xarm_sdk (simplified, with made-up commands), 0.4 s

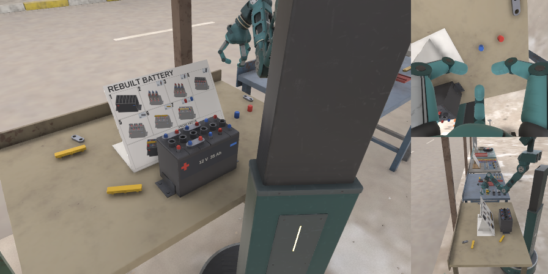R 511 73 235, 0 0 -100, -28 -96 0, 44, tips 0 -30 136, 26 15 136, -26 15 136. Base. Camera -610 252 664, 82 -4 -57, -5 -100 1
arm.set_servo_cartesian([511.2, 73.2, 235.0, 179.8, 0.1, -16.4])
arm.set_gripper_position(254)
arm.move_thumb(0.0, -30.3, 136.4)
arm.move_index(26.3, 15.2, 136.2)
arm.move_middle(-26.5, 15.3, 136.5)
base.move(0.0, 0.0, 0.0)

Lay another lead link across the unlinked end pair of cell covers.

arm.set_servo_cartesian([593.1, 22.2, 245.4, 179.9, 0.1, -22.4])
arm.set_gripper_position(256)
arm.move_thumb(0.0, -30.1, 136.6)
arm.move_index(26.4, 15.2, 136.1)
arm.move_middle(-26.6, 15.5, 136.6)
